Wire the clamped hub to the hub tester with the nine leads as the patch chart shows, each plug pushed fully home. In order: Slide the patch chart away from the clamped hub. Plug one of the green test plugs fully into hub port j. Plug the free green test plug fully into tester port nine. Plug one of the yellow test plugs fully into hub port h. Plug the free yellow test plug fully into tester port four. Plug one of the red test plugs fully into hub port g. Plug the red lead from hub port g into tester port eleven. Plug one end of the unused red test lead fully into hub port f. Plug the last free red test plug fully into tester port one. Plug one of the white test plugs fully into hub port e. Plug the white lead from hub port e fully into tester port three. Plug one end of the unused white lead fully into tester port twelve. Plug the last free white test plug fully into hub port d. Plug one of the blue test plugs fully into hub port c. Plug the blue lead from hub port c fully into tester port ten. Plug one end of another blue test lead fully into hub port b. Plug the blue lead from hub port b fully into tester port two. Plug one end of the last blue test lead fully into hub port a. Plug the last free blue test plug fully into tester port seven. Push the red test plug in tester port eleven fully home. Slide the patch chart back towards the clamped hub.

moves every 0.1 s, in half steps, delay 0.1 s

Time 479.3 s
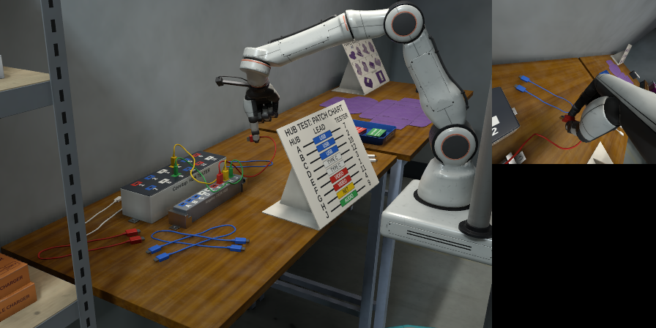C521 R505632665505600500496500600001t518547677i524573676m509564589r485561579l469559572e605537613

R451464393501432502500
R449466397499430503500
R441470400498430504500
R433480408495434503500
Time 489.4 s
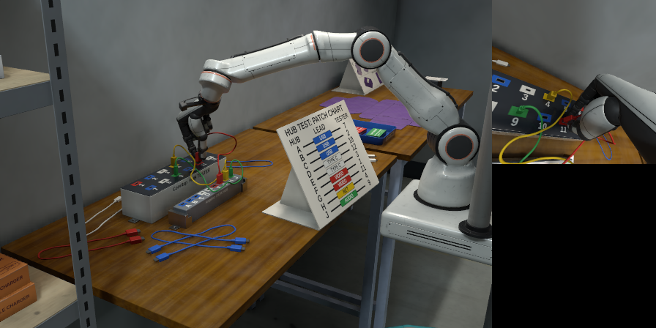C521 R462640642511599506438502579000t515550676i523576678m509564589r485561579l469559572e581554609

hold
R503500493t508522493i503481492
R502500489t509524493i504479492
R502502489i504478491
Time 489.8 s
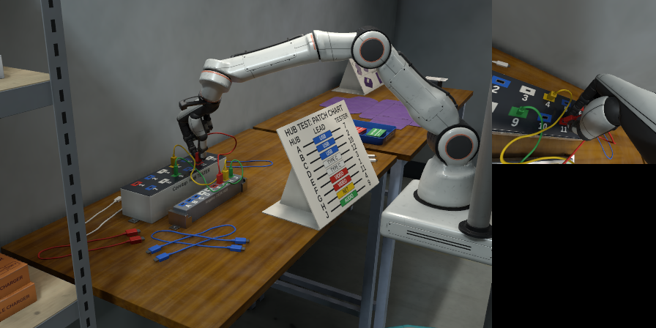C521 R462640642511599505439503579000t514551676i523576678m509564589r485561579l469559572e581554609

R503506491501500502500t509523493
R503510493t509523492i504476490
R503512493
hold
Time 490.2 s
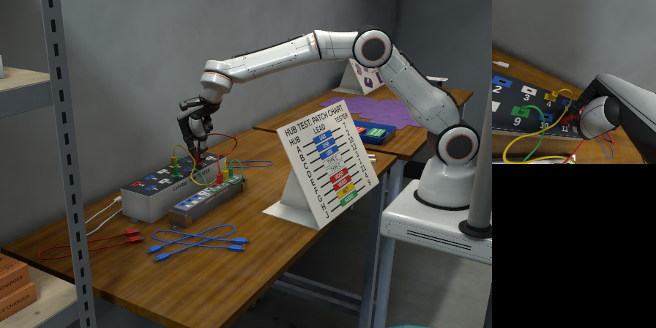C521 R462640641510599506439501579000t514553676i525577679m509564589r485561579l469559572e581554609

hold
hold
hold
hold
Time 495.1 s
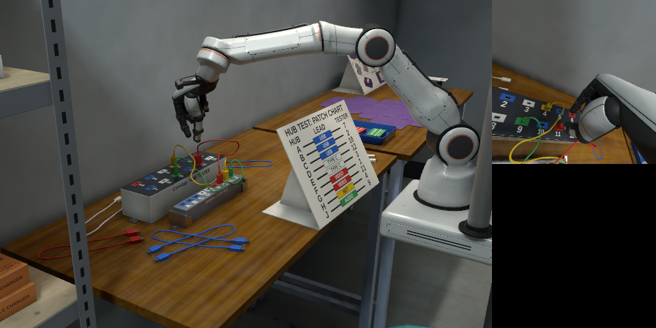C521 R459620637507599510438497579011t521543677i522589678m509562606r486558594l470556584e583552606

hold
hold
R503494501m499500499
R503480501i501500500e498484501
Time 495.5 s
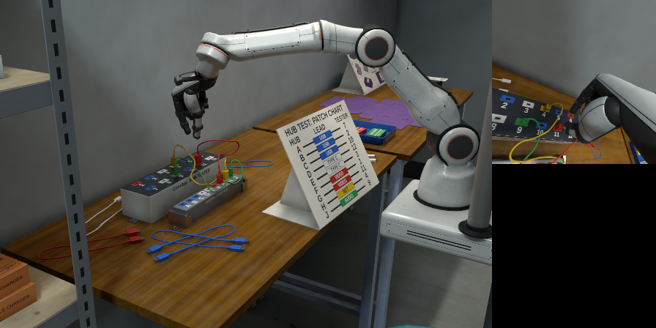C521 R459620637507599510438497579011t521543677i522589678m509562606r486558594l470556584e583552606

R503464501e498466501
R504450502e498458501
R504446502e498460501
R503450501e498460501
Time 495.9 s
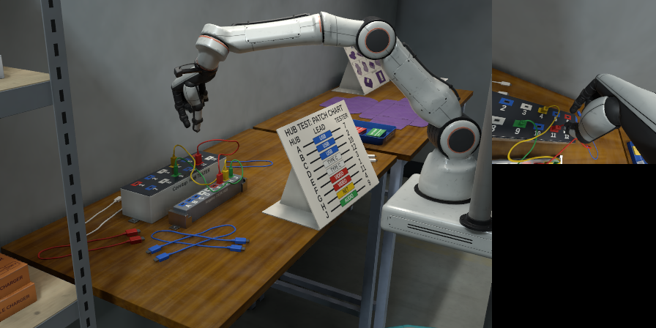C521 R459612637507599510438497579011t521543677i523589678m508562606r486558594l470556584e583544606

R503458501m499499500e497460499
R503466501e497460499
R503474501e498466501
Ri500501501m499500500
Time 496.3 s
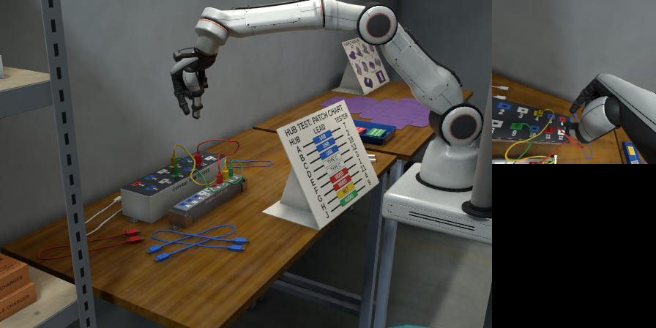C521 R459603637507599510438497579011t521543677i523589678m507562606r486558594l470556584e582535606

hold
Ri501501500m498500499
Ri501500500
Ri502501500
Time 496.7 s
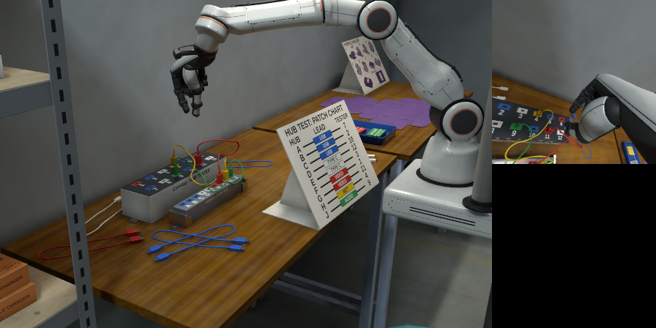C521 R459603637507599510438497579011t521543677i525589678m506562606r486558594l470556584e583535606

R507494503500494500500i501501500m499500500
R511488505498480501500m499500500
R518480509497462502500m499500500
R526472514496444501500m498499500
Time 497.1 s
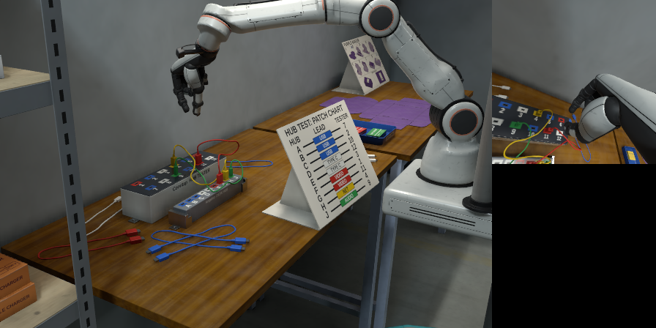C521 R460601637506599510430497572011t521543677i526588678m505562606r486558594l470556584e588530608

R528468517496436501500i500501500
R526470516494440502500i501501500
R525472515494442502500m498500499
R523476513494444502500i501502500
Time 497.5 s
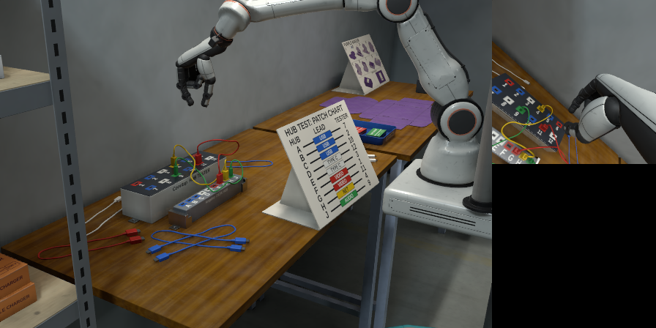C521 R465596640503599510406499534010t521543677i528588678m504562606r486558594l470556584e599523613

R522480514496448501500m498500499
R522486514494450499500i501502501m498500500
R521490513494450499500m498500500
R523494513494446499500m498500500
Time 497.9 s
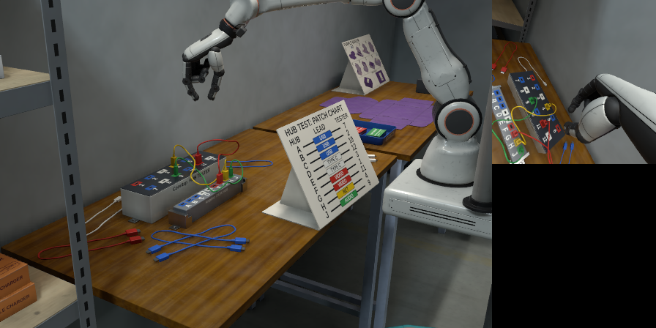C521 R469593643500600508400501495011t521543677i530589678m502562606r486558594l470556584e601522618

R523496513494444499500i500501500r500499500
R525496515494440499500
R525498515495436496500
R526498516495432496500
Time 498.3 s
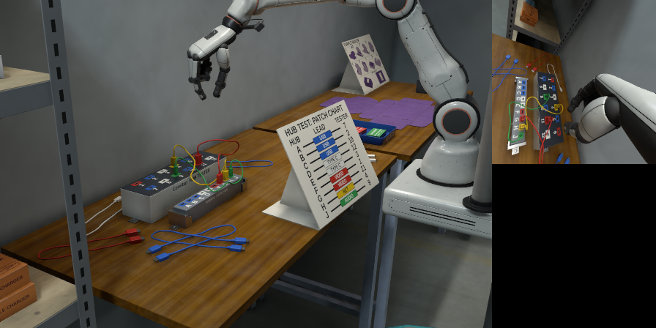C521 R473592645498600507412501453011t521543677i530588678m501562606r486557594l470556584e596527624

R527508518495432496500
R528530517497430495500
R527562515498430494500
R527596515498430494500
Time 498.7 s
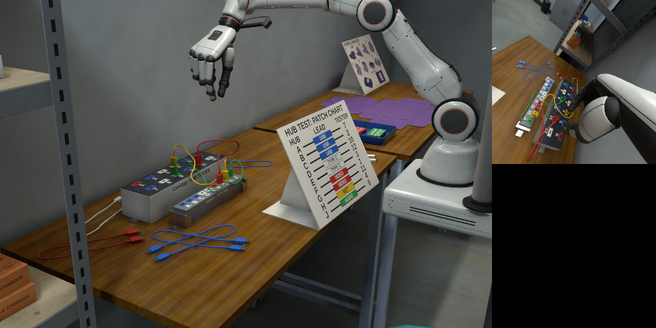C521 R478597649497600505447503415011t521543677i531589678m501562606r486557594l470556584e585538633

R527618515500430493500
R527626515500432493500
R525616512500436493500
R523596509501448494500
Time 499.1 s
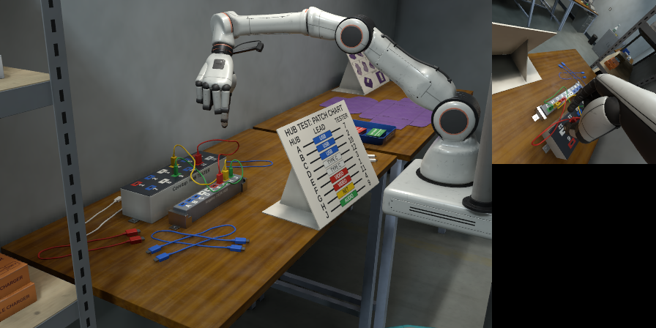C521 R483622652497600505496505400011t521543677i531589678m501562606r486557594l470556584e573556638

R518566505501464494500r499500500
R511530502501482497500
hold
R504498499
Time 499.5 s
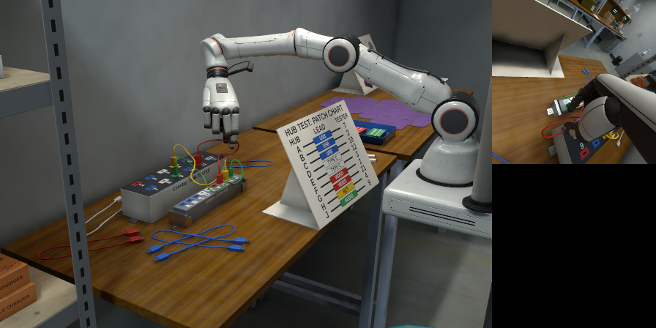C521 R486634653498600505519505402011t521543677i531589678m501562606r485557594l469556584e570563639

hold
B500501500
B500506500
B500515500
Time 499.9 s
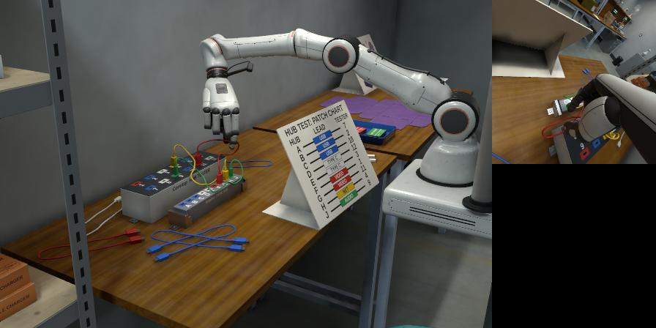C521 R486634653498600505518505402011t521543677i531589678m501562606r485557594l469556584e569563638

B500524500
B500532500
B500540500
Ri498501500m501500500 B500548500
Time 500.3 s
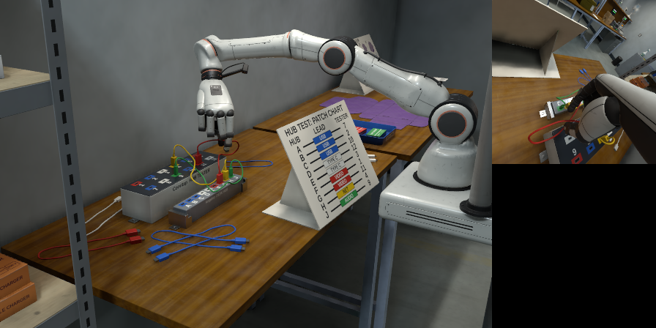C521 R480634643498600505518505402011t521543677i531589678m501562606r485557594l469556584e562563627

Ri496501500m502500500 B500553500
Ri496501500m502500500r501500500 B500558500
Ri496500500m502500500 B500563500
Ri497500500m502500500 B500565500
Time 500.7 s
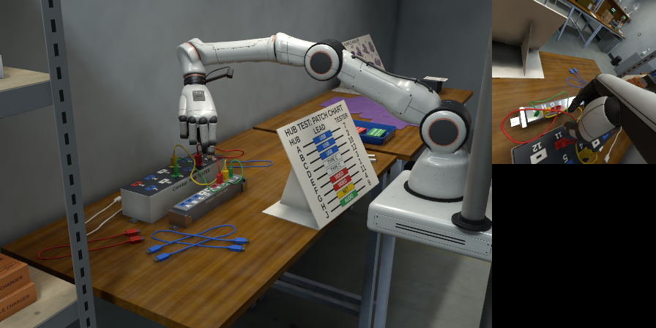C521 R466634623498600505518505402012t522542677i527590678m504562605r485557594l469556584e548563606

Ri497499500m502500500 B500568500
B500570500
Rt499503499i498499500m501501500 B500571500
Rt499502499 B500569500
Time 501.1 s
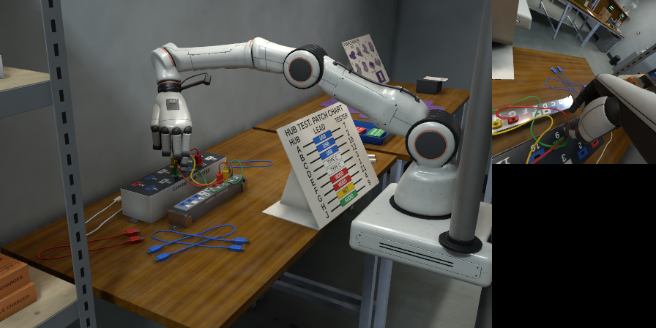C521 R450634598498600505518505402012t522543677i525590679m506561605r486557594l470556584e532563580

Ri498499500m501500500 B500565500
Rt500499500i500499499 B500562500
B500558500
Rm499500501 B500554500
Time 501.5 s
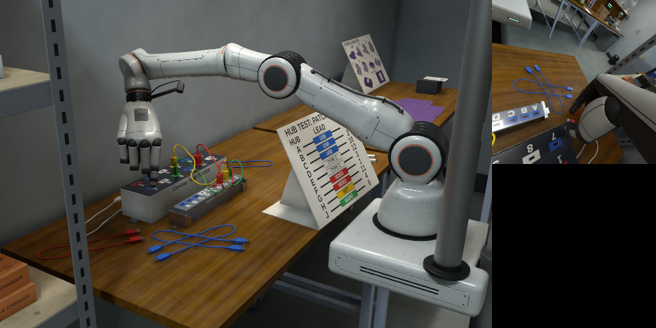C521 R434634574499600505518505402010t521544676i524589678m507561605r486557594l470556584e517563557

B500548500
B500541500
B500533500
Ri500501500 B500526500
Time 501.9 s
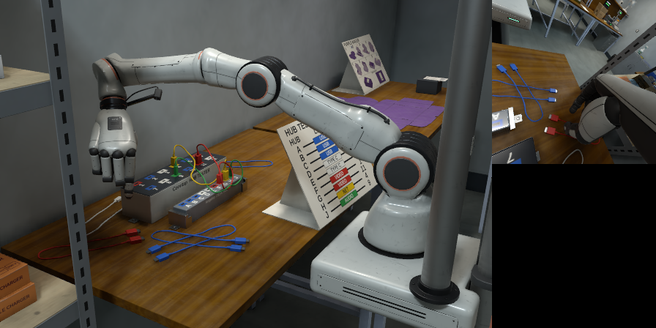C521 R423634557499600505518505402011t521543676i524589678m507562606r486557594l470556584e506563542

Ri501501500 B500517500
B500508500
hold
hold
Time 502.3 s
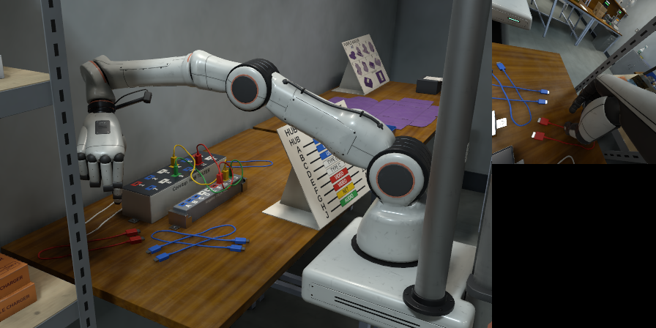C521 R420634552499600505518505402011t521543676i525589678m506562606r486557594l470556584e504563538

Rm499500500
hold
hold
Ri501501500
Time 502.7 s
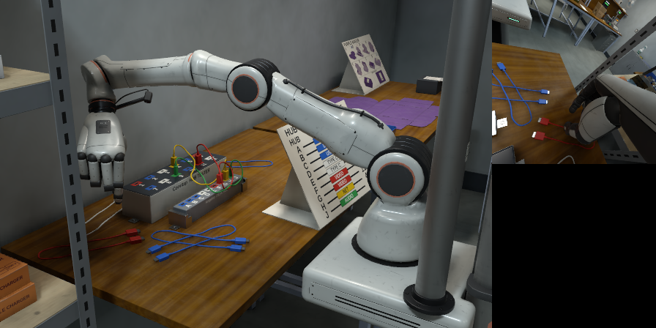C521 R420634552499600505518505402011t521543676i526589678m506562606r486557594l470556584e504563538

hold
Rm499500499
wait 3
Rm499500500
hold
Ri501500500
Rm499500500
hold
Rm499500500
hold
Ri501501500m499500500
hold
Rm499500500
Ri500500501m499500500
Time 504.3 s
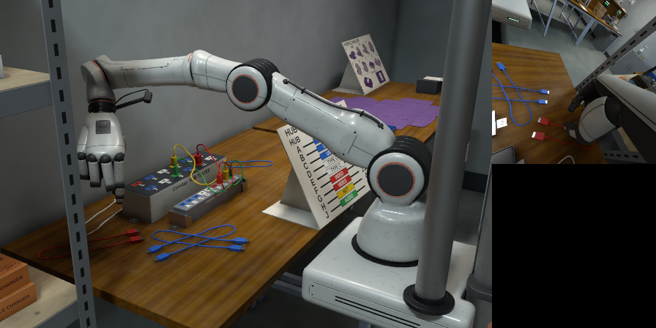C521 R420634552499600505518505402011t521543676i530590678m503562606r486557594l470556584e504563538

hold
Rm499500500
Ri501500500m498500500
R502510499
R502538499
R501566497
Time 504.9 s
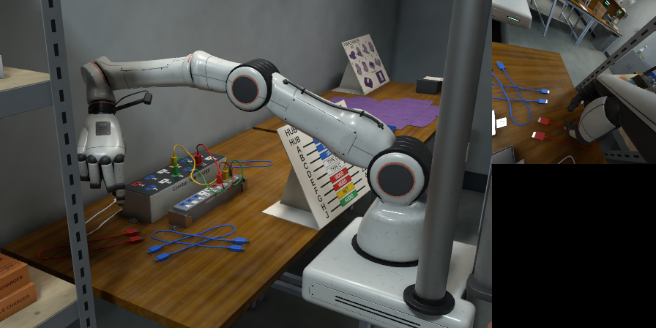C521 R420637552499600505518505402011t521543676i531589678m501562605r486557594l470556584e504564538

R498586494
R498582494
R501562497
R502532499501498502500
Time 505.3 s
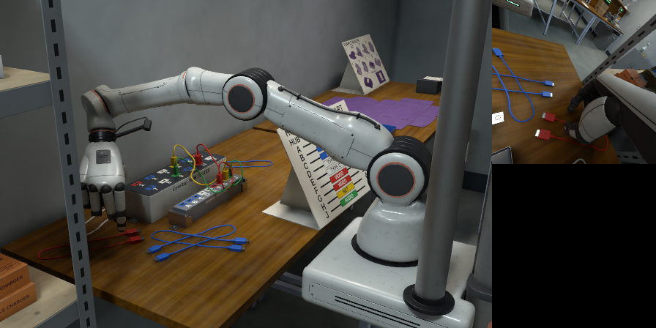C521 R419655551499600505518505402011t521543676i531589678m501562606r486557594l470556584e501570538

hold
R503500501
hold
hold
